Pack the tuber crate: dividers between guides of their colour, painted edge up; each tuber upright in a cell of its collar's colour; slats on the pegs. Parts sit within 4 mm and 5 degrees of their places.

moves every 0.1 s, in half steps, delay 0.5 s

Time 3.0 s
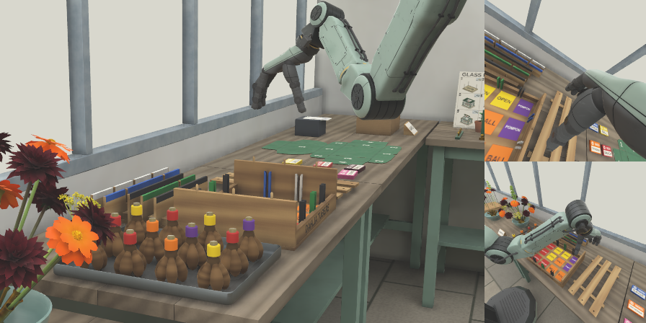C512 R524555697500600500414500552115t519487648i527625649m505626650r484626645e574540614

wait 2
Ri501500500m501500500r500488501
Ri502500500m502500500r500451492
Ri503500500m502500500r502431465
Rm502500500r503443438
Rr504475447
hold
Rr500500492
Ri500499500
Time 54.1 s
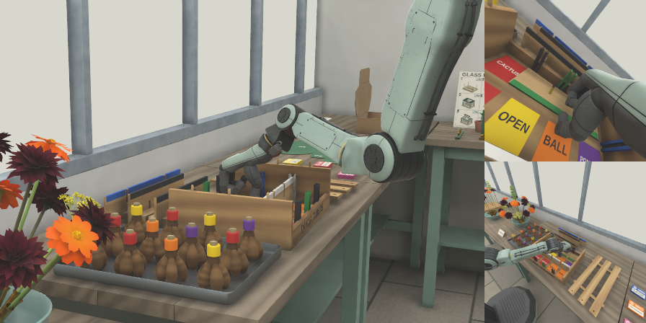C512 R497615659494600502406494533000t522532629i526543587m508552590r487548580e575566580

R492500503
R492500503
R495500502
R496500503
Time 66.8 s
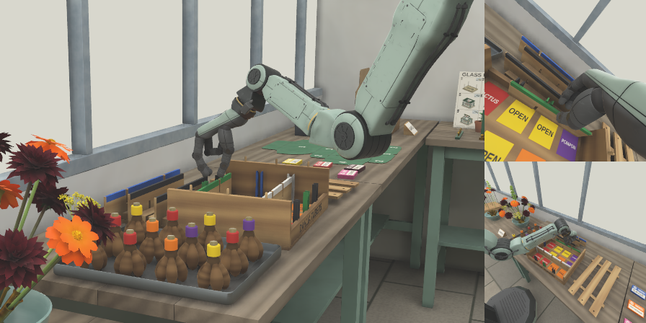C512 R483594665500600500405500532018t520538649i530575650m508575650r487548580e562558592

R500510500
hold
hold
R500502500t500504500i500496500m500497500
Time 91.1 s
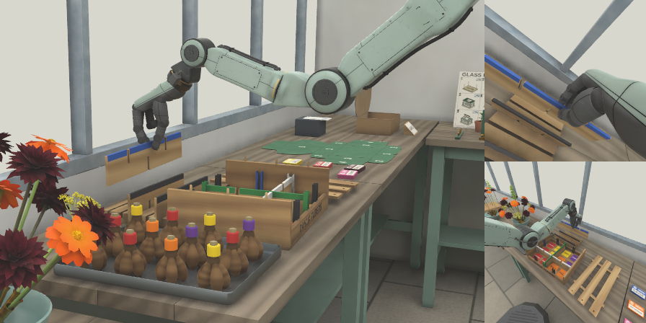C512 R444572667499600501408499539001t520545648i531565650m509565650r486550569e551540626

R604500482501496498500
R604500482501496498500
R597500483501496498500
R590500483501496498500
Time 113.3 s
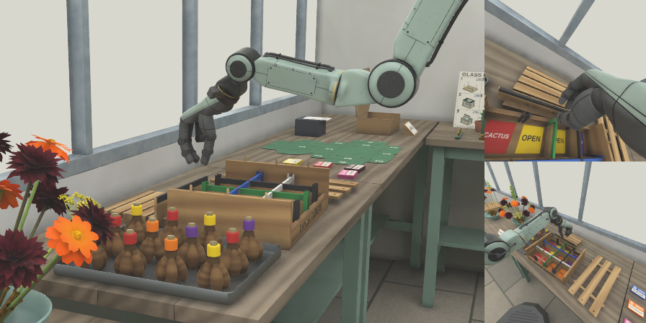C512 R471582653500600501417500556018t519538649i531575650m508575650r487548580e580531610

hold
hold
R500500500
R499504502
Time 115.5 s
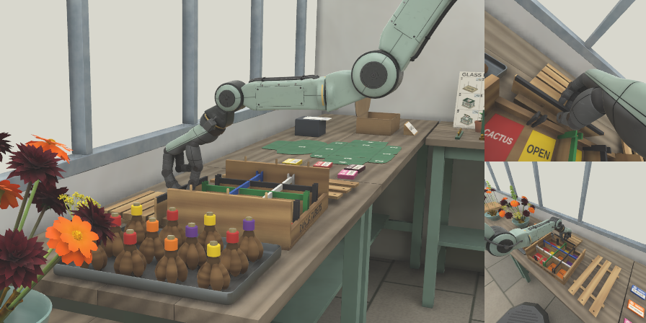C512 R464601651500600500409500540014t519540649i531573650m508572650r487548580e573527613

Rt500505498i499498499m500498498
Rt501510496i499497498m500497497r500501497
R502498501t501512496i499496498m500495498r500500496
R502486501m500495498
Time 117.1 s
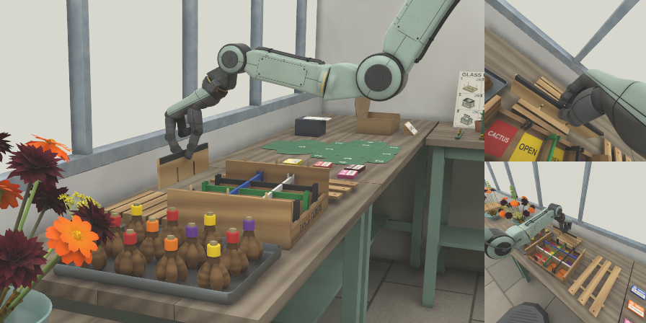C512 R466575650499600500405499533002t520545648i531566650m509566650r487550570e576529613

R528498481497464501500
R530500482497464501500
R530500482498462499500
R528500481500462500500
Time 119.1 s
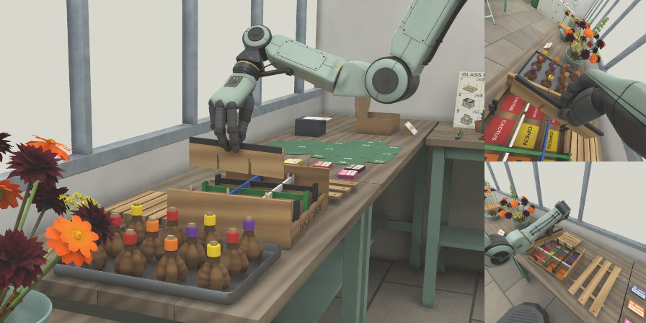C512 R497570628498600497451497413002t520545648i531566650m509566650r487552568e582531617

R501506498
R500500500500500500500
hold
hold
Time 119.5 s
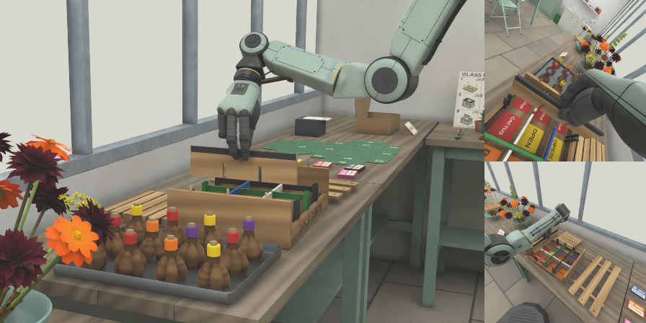C512 R501575626498600497466496406002t520545648i531566650m509566650r487552568e582531617

hold
R500504500497500501500
R500516500496500503500
R500526500
R500526500499500502500
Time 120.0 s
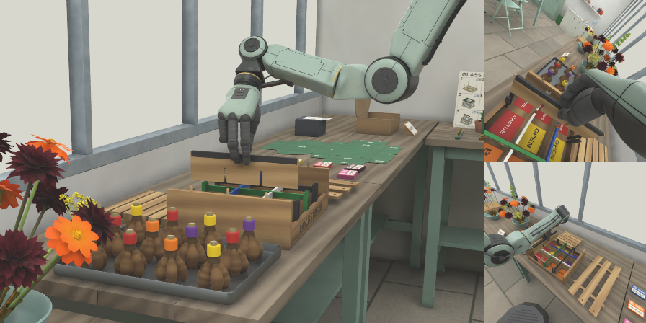C512 R501576626499600497467497406002t520545648i531566650m509566650r487552568e582531617

R500520500499500502500
R500516500
R500514500t502509497i499495498
R500516500
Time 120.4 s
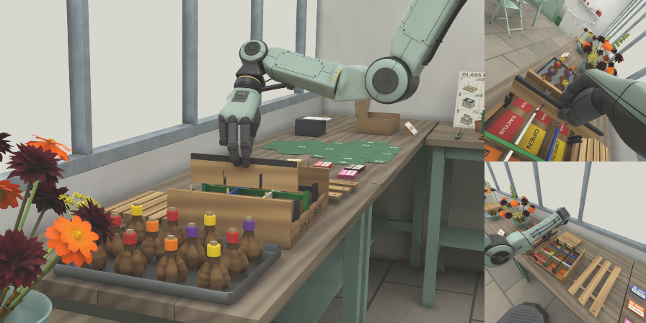C512 R501580626498600495467495406002t520545648i531566650m509566650r487552568e582531617

R500516500
hold
R500502500
hold
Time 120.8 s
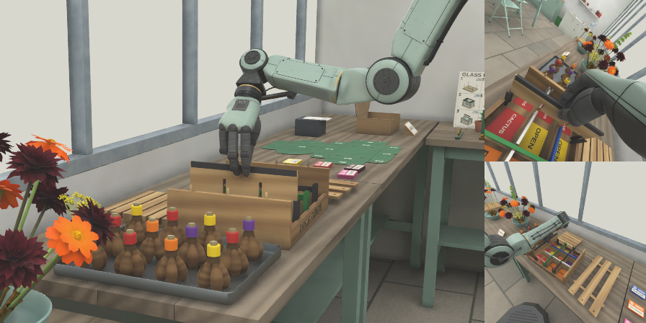C512 R501584626497600495467494406002t520545648i531566650m509566650r487552568e582531617

hold
R500510500
R500520500
R500526500
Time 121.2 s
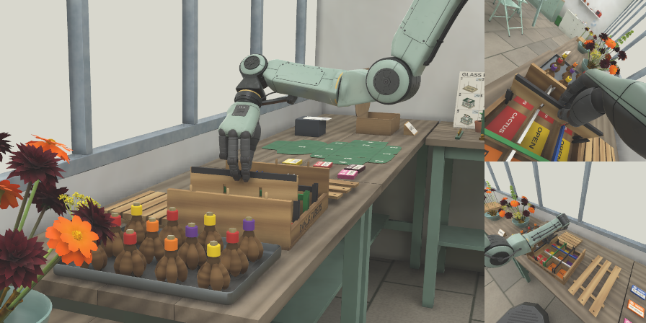C512 R501586626497600495467494406002t520545648i531566650m509566650r487552568e583531617

R500526500
R500520500
R500514500
R500516500
R500522500
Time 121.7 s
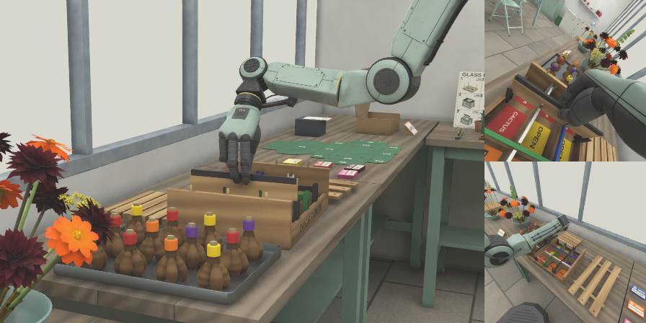C512 R501589626497600495467494406002t520545648i531566650m509566650r487552568e582531617

R500526500
R501530498
R500528500
R500520500
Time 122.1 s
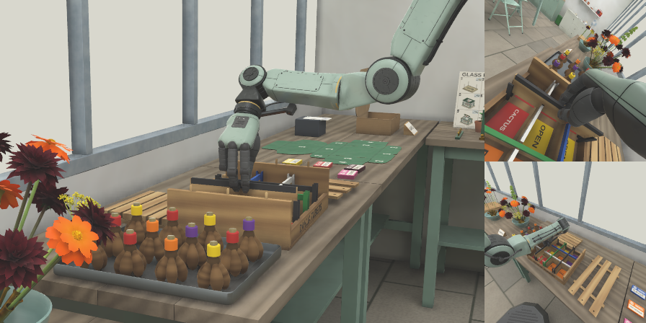C512 R501594626497600495467494406002t520545648i531566650m509566650r487552568e582531617

R500508500
hold
hold
R500502500t501505499i499498499m499497499
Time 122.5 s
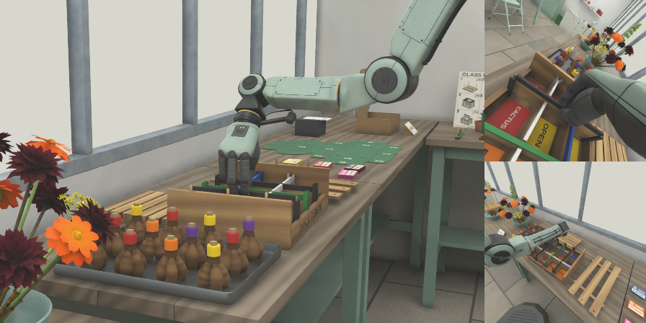C512 R501600626497600495467494406002t520545648i531566650m509566650r487552568e581530618

Rt501500500i500499500m500499500
Rt500499500i500501500m500501500
R500500500
Rt500499500i500501500m500501500
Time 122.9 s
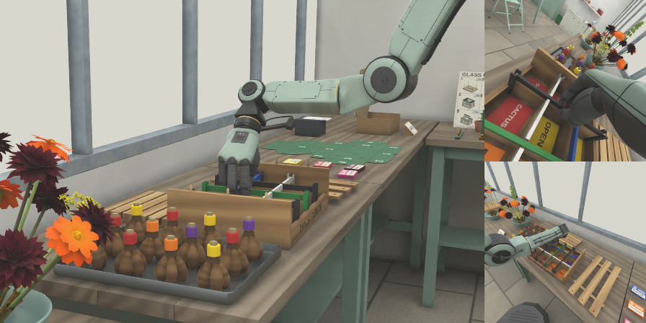C512 R501602626497600495467494406002t520545648i531566650m509566650r487552568e581530618

Ri500502500m500502500
R500496500t500495500i500505500m500505500r500500501
R500488500t500492500i500509500m500509500r500498505
R501470498t500489500i500511500m500511500r500497508
R501452498t500489500i500511500m500511499r500497508
R501428489t500489500i500511500m500511499r500499506
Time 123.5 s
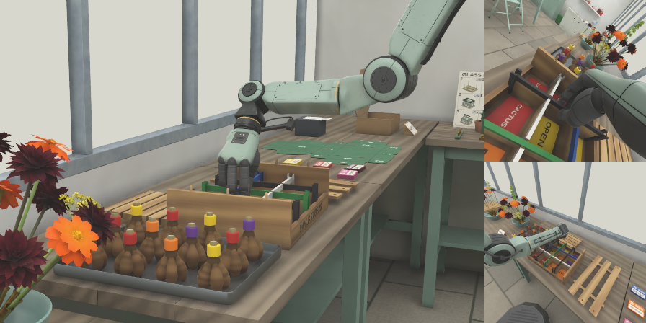C512 R501602626497600495467494406006t520543649i531568650m509567651r487552568e581530618

R499412475501504498500t500489500i500511500m500511500r500500504
R495422448501510498500
R494440420501514498500
R494454402501516498500t500499500
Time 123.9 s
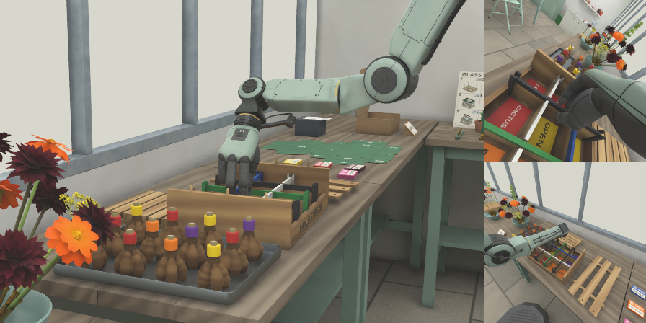C512 R501597626497600495467494406026t520533649i531578650m509578650r487549574e582531617

R494462398501518498500
R494466398501518498500
R493466400501518498500
R493466400499518497500
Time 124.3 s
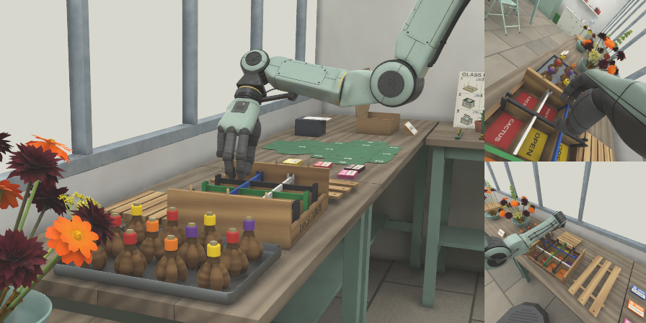C512 R500581618497600496462495408050t520521649i531590650m509590650r487549579e586533611

R493464400498518499500
R493464400500518500500
R495464401501518498500
R496468408501516498500
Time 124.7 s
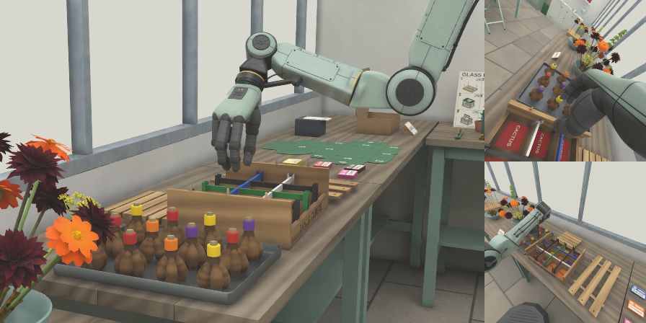C512 R499572596498600498450498413051t520521649i531591650m509591650r487549579e591536603

R495472419500514500500
R495478439500510500500
R497484458500508500500
R499492479
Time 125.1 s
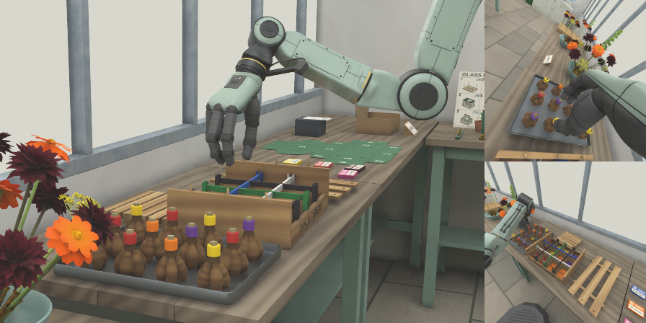C512 R497564573499600500438499421051t520521649i531591650m509591650r487549579e593537596

hold
hold
hold
hold
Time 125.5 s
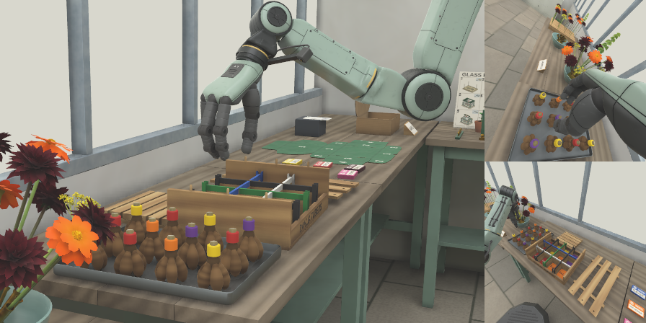C512 R496558557500600501431501428051t520521649i531591650m509591650r487549579e591536592

R500508500e500508500
R500524500e500522500
R500538500e502536501
R500548500e504542502
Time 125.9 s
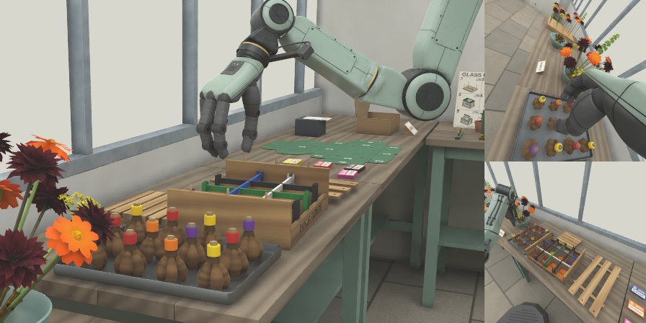C512 R496558556500600501430500429051t520521649i531591650m509591650r487549579e591536592

R500550500e504544500
R500546500e502542501
R500540500e500540500
R500538500e500540500
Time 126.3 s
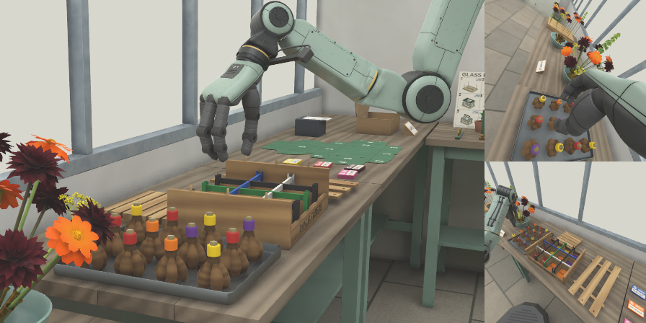C512 R496562556500600500430501429051t520521649i531591650m509591650r487549579e591540592

R500538500e500540500
R500538500e500540500
R500534500e498540499
R500524500e496536500
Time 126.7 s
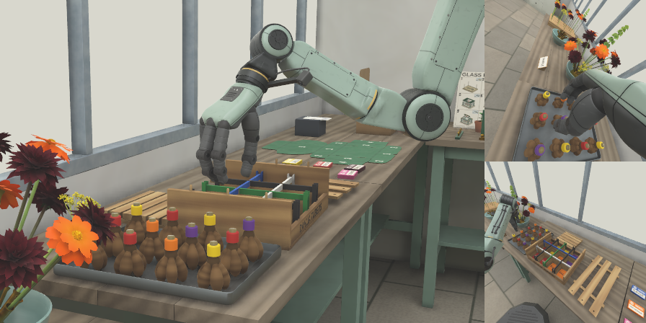C512 R496572556500600500430500429051t520521649i531591650m509591650r487549579e592550592

R500510500e496520500
hold
hold
hold
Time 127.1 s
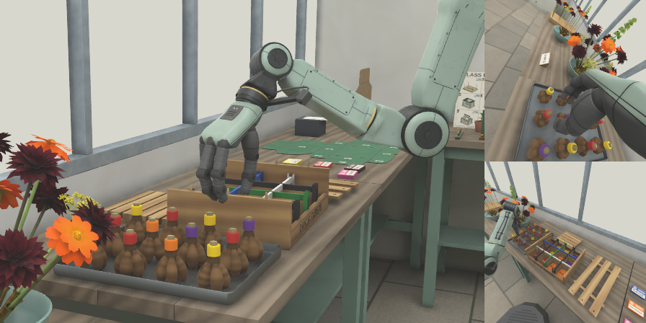C512 R496581556500600500430500428051t520521649i531591650m509591650r487549579e592559592

hold
R500516496t500503500i500498500m500498500
R502534492t500506500i500495500m500495500
R503548490i500495500m500495500
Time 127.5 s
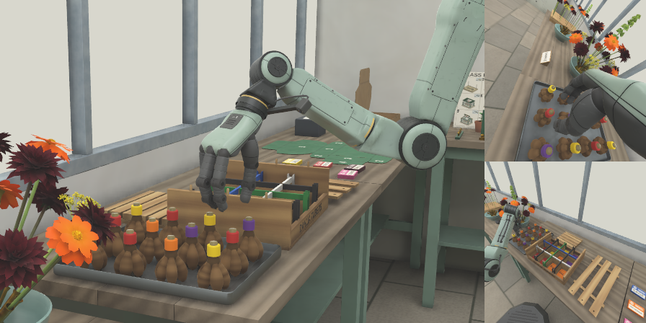C512 R496583556500600500430500428051t520521649i531591650m509591650r487549579e591561592

R504554493497500501500t500504500i500495500m500495500
R503550495t500504500i500495500m500495500
R501544498i500495500m500495500
R500532500t499504500i500495500m500495500
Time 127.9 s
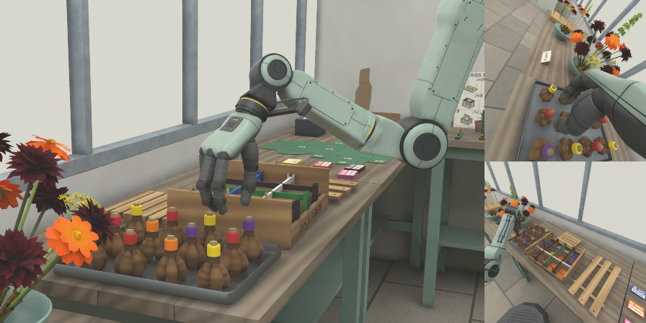C512 R496586555500600500430501428046t520524649i531589650m509589650r487549579e592561592

R500520500t499504500i500495500m500495500
Rt500504500i500495500m500495500
Rt500505500i500494500m500494500
R500500500t500505500i500494500m500494500
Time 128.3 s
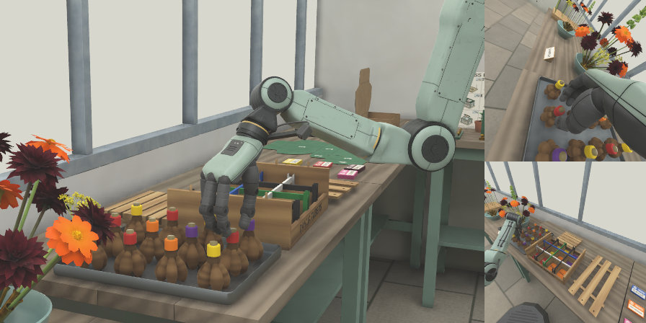C512 R497597554500600499430500428034t520529649i531582650m509582650r487549579e596562592

Rt500505500i500494500m500494500
Rt500500499i500497500m500494500
Rt500504499i499498499m499498499
R500500500t501509498i499497499m499498498r500500498
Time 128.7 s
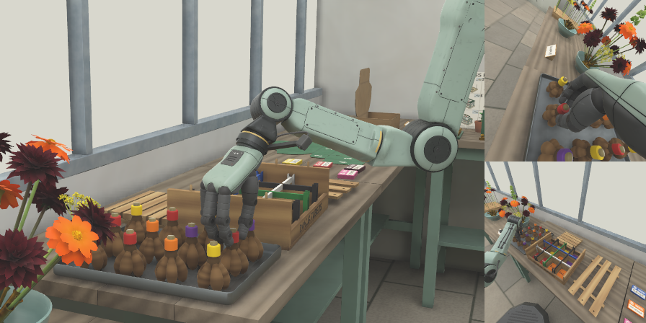C512 R497600554500600499430500428023t519534649i531575650m509575650r487549579e597563592

R500496500t501511498i499497499r500500496
R500490500t501509498
R500478500t501509498i499494498m500496498r500500497
R500462500m500495498r500500497
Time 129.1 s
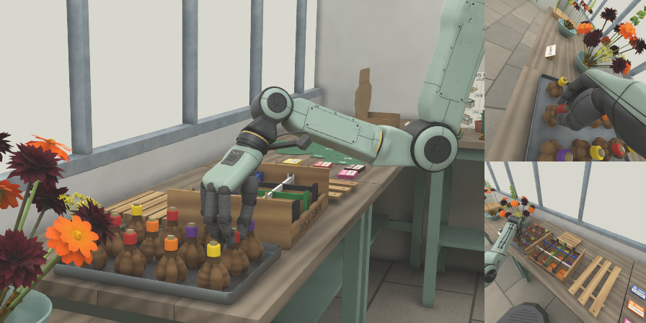C512 R497600554500600499430499428017t519534649i531571650m508570651r487549579e597563592

R500440500r500500497
R500416500t501510497i499494498r500501497
R503404508501504498500t501512497m500495498r500501497
R509404525501510498500i499493498r500501497
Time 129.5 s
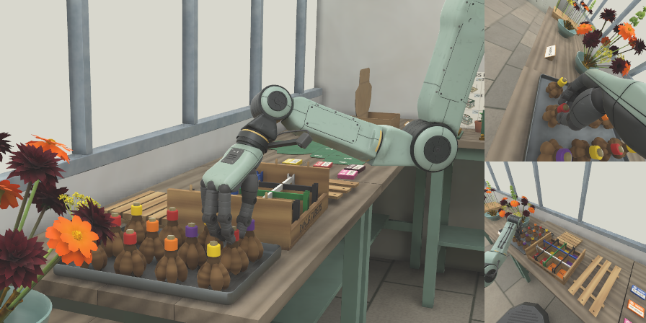C512 R497597554500600499430499428016t519537649i531572650m508571650r487549575e596562592

R517418545500520500500r500501497
R523444564501530498500
R528468576501534498500r500501498
R530488581501536498500
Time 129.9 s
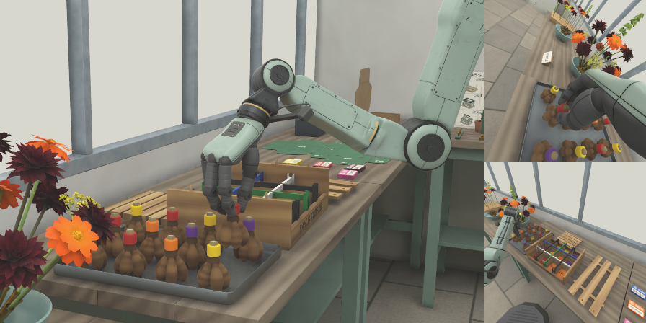C512 R497581554500600499429499429015t519537649i531572650m508571650r487550571e591561592

R530498581501536498500
R530502581501536498500
R530502581503538499500
R531502579503538499500
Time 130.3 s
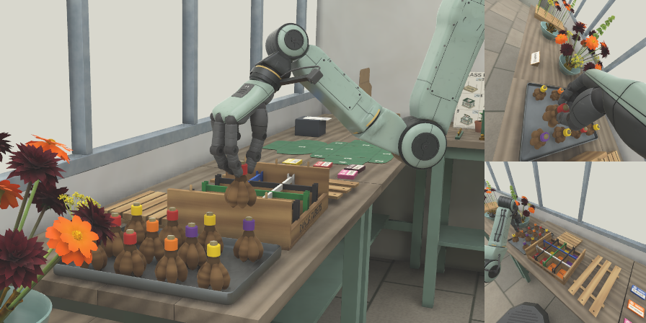C512 R502567567500600499417499445015t519537649i531571650m508571650r487551568e593562594

R531502579501536498500
R530502581501536498500
R528510577503536499500
R526524567503532499500
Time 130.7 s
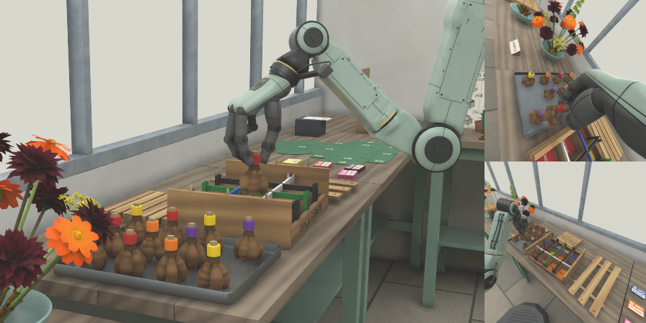C512 R508567584500600499405499470015t519537649i531571650m508571650r487551567e603564596

R520536549503522499500
R511538526503512499500
R503530511
R501516503500502500500
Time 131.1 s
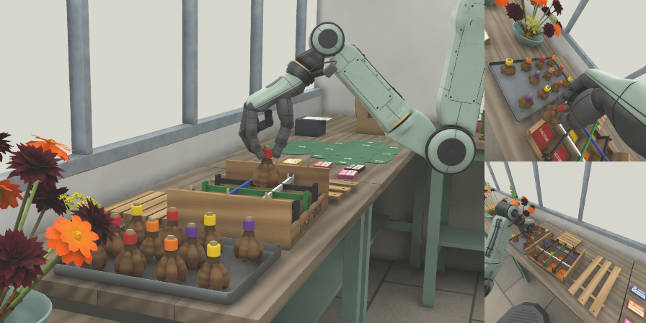C512 R515568601500600499400500496015t519537649i531571650m508571650r487551567e611565597

hold
hold
hold
R500518500
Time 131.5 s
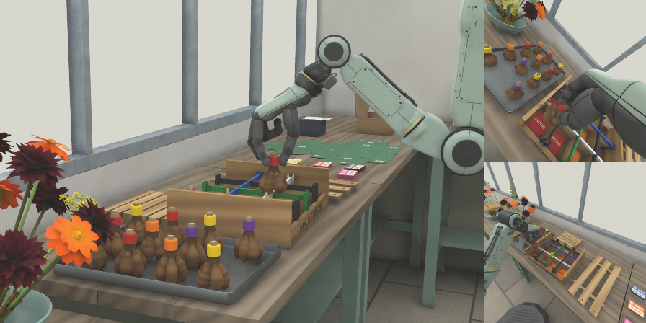C512 R518575608500600500400500507015t519537649i531571650m508571650r487551567e618565596

R500542500502500501500
R500566500
R500578500
R500574500500500500500
R500560500
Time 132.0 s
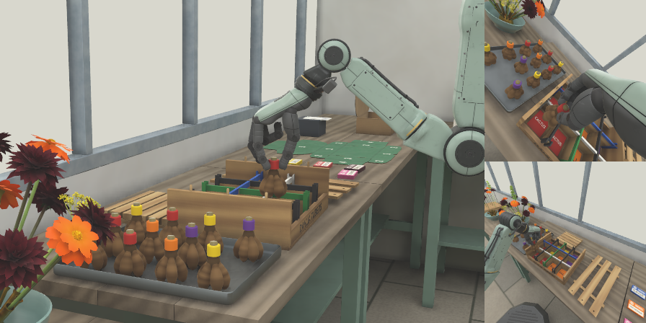C512 R518576608500600500400500508015t519537649i531571650m508571650r487551567e620565596

R500540500
R500522500
R500510500
hold
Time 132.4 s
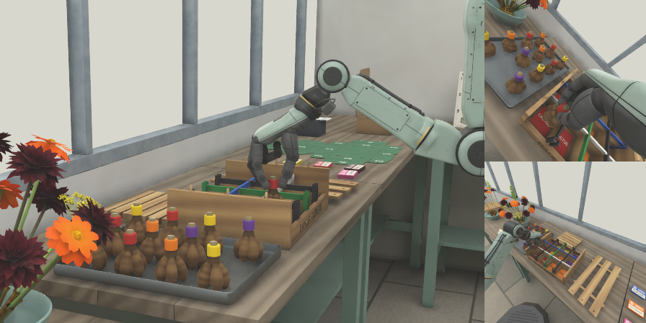C512 R518591608500600500400500508015t519537649i531571650m508571650r487551567e627565594

hold
Rt501509498i498495498m500496499
R500502500t500503499i499498499m500499499
Rt500499500i500501500m500501500
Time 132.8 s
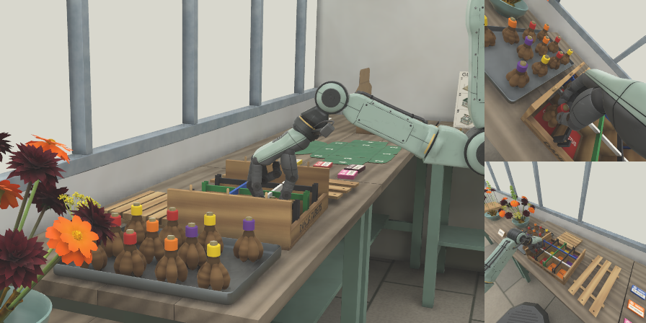C512 R518598608500600500400500508015t519537649i531571650m508571650r487551567e629565594

hold
Ri500501500m500501500
R500500500t500499500i500501500m500501500
R500496500t500497500i500503500m500503500
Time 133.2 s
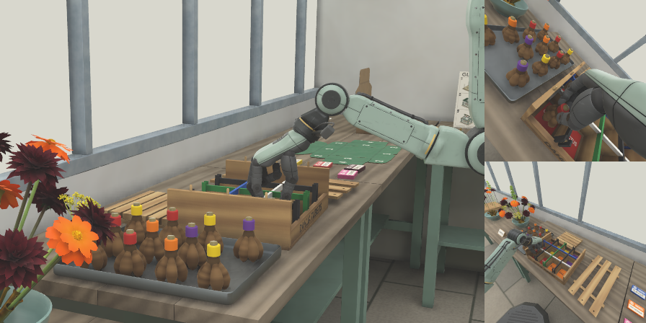C512 R518599608500600500400500508016t519537649i531572650m508571650r487551567e629565594

R500490500t500493500i500509500m500509500r500499504
R500474500t501491500i500511500m500511500r500497507
R499456497500498500500t501490500i500511500m500512500r500497508
R494440486500492500500t500490500i500510500m500510500r500499507
R487432469500484500500t500494500m500507500r500500505
R479450453500474500500t500498500
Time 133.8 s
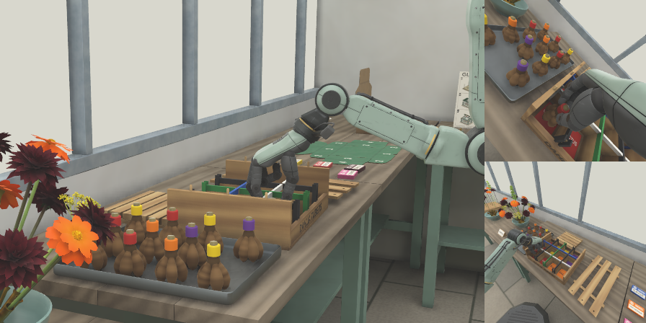C512 R518598608500600500400500508022t519533649i531575650m508575650r487551567e629565594

R474478442499468497500r500500502
R473494439499466497500
R474498437498466499500
R472500436497466501500
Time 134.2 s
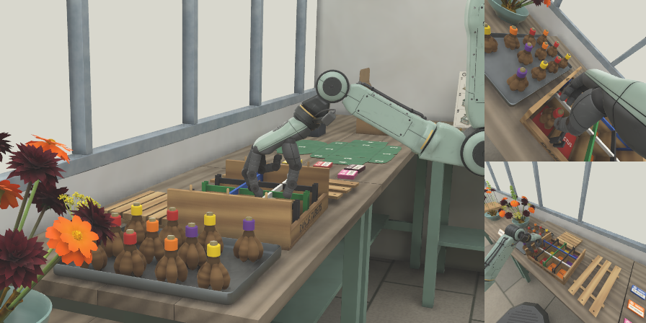C512 R517588606499600500400499504049t519521649i531589650m508589650r487548577e624565595

R473500439499466502500
R477500445500468500500
R480500451498472499500
R484500462497480501500
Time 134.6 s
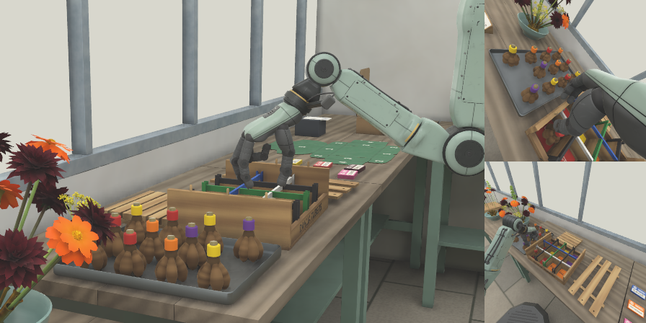C512 R511583594500600501402501480052t519521649i531591650m508591650r487548580e614565596

R491500475497488501500
R495500488
R499500497500498500500
hold
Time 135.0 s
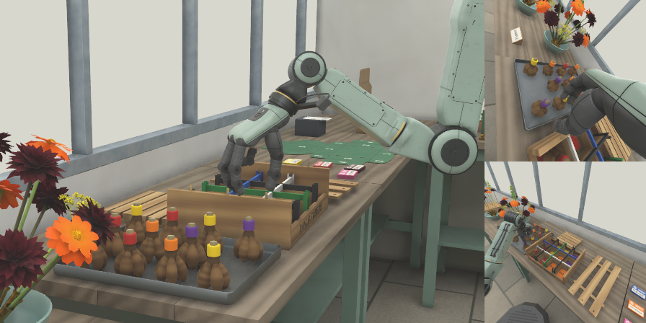C512 R506583581500600501410501456052t519521649i531591650m508591650r487548580e606564596

hold
R502516496t500502500i499497500m500498500
R503532490497500501500t500506500i499494500m500495500
R504546488i500494500m500495500
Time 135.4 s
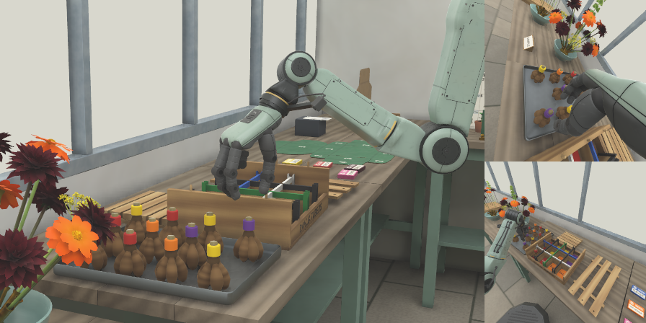C512 R504583576500600500414500449052t519521649i531591650m508591650r487548580e604564596

R502552492t500505500i500494500m500495500
R503552495t500504500i500494500m500495500
R501544498t500504500i500494500m500495500
R500530500t500504500i500494500m500495500
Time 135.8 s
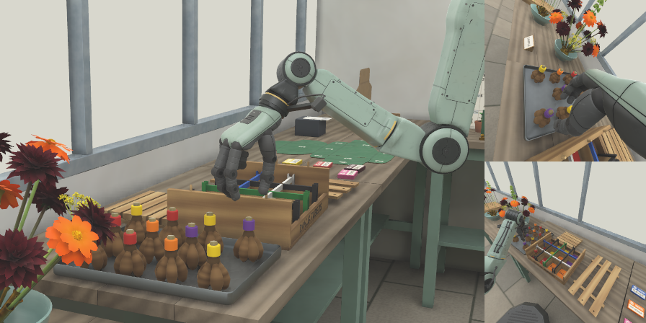C512 R504585576500600500414500449049t519522649i531590650m508590650r487548580e606564596

R500518500t500505500i500494500m500495500
R500508500t500505500i500494500m500495500
Rt500505500i500494500m500495500
Rt500505500i500494500m500495500
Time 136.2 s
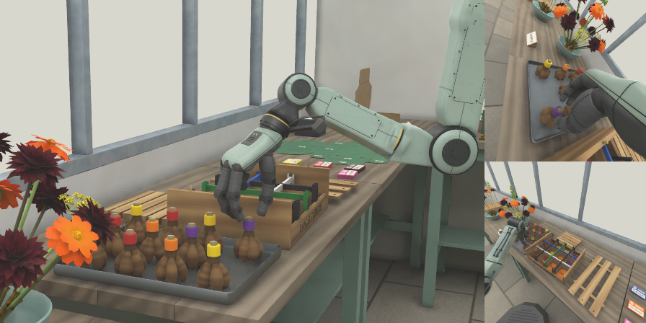C512 R504596574500600499414500449035t519528649i531581650m508583650r487548580e610565596

R500500500t500505500i500498500m500495500
Rt500500499i500499499m500495500
R500500500t500500499m500495500
R500498500t500503499i500497499m500500499
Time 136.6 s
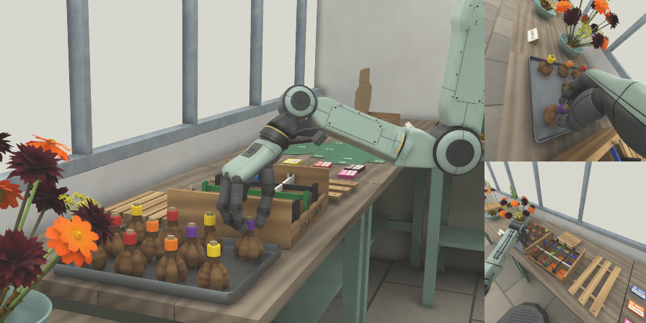C512 R504600574500600499414500449023t520534649i531574650m508577650r487548580e611565596

R500492500t501509499i499496499m500499499r500500499
R500484500t501513498i499494499m500498499r500500496
R500468500t501511498m500497499
R500450500i499493498m500496498r500500496
